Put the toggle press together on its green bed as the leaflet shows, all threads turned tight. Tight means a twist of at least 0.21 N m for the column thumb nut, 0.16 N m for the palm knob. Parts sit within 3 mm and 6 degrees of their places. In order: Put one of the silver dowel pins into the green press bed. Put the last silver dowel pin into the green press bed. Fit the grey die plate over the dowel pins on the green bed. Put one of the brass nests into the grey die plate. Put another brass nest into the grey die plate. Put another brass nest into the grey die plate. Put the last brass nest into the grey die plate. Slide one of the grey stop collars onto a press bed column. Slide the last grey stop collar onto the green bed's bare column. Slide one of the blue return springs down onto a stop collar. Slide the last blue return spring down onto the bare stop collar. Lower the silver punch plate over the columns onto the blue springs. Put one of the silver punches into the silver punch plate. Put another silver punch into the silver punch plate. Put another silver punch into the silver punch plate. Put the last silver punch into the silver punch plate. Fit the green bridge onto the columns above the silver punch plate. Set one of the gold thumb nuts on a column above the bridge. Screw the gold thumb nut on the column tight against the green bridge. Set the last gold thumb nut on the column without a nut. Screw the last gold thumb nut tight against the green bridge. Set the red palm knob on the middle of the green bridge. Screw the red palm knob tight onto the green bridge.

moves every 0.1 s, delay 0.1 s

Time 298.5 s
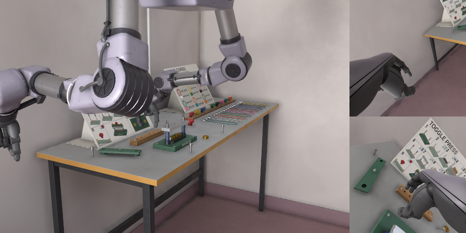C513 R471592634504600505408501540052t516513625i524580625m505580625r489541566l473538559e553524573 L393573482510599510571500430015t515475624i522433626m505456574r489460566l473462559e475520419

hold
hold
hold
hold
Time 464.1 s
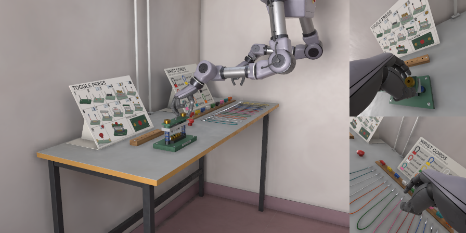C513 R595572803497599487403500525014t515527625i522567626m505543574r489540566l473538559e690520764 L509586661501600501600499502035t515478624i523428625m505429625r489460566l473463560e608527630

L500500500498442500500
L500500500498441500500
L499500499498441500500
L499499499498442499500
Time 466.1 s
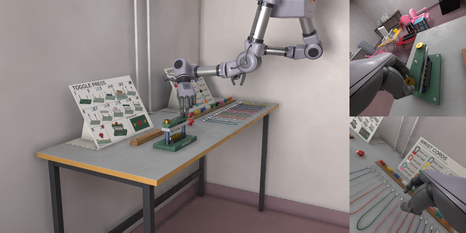C513 R594572803497599487403500525014t515527625i522567626m505543574r489540566l473538559e690520764 L509586660500600500483500599023t515473624i522436625m505435625r489460566l473463560e582528660

L500501500500536500500t501485496i500506499m500506498l500500497
L501500499500550500500t501485496i500506499m500506498r500500497
L501500499500556501500r500500497l500500498
L500500499500558501500t500484495i499508498m500508497l500500498
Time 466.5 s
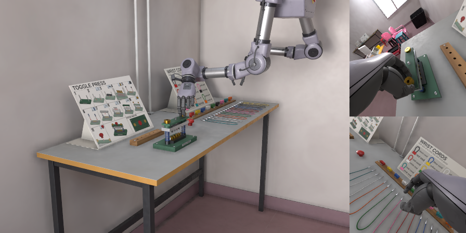C513 R594572804497599487403500525014t515527625i522567626m505543574r489540566l473538559e690520764 L509586661501600500531499595019t516471624i522437625m505436624r489460563l473463557e593530657

L500500499500559501500r500500497l500500498
L500500499500558501500m500507498l500500498
L500500499501558501500i500506498r500499497l500499498
L500500499501557500500
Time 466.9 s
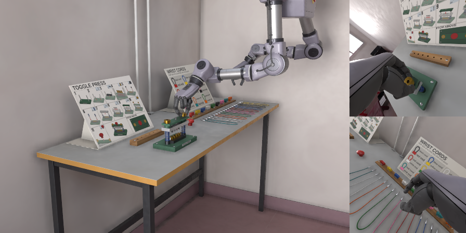C513 R594572804497599487403500525014t515527625i522567626m505543574r489540566l473538559e690520765 L509586661501600500587499549019t516471624i522438625m505437624r489460560l473463555e607529641

L500500499501558500500
L500500499501558501500t500483495r500499499l500499498
L500500499501558501500
L499500499501559500500
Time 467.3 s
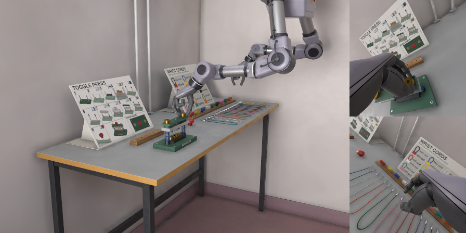C513 R594572803497599487403500525014t515527625i522567626m505543574r489540566l473538559e690520764 L509586661501600499591499460019t516471624i522438624m505437624r488459557l473461553e604524619

L499500499501559499500r500499499l500499499
L499500499501558499500
L499500500501558499500
L499500500501558499500
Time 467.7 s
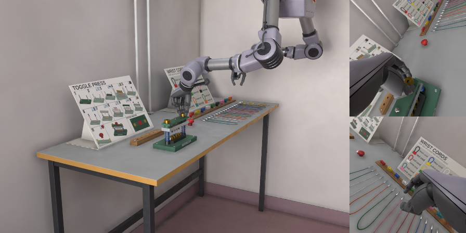C513 R594572803497599487403500525014t515527625i522567626m505543574r489540566l473538559e690520764 L510586661500600499530499405019t516471624i522438624m505437624r488458556l472460551e586516606

L499500500501559499500
L499500500501559499500
L499500501500558499500
L499500501500554499500
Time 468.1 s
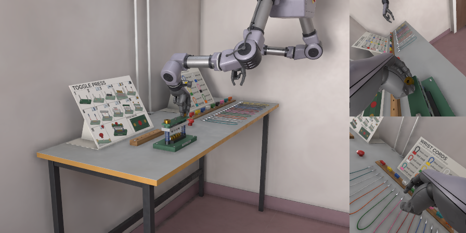C513 R594572803497599487403500525014t515527625i522567626m505543574r489540566l473538559e690520764 L510586660499600499458499409019t516471624i522437624m505437625r488457556l472460551e569518618

L499500502500535499500
L500500502500513499500
hold
hold
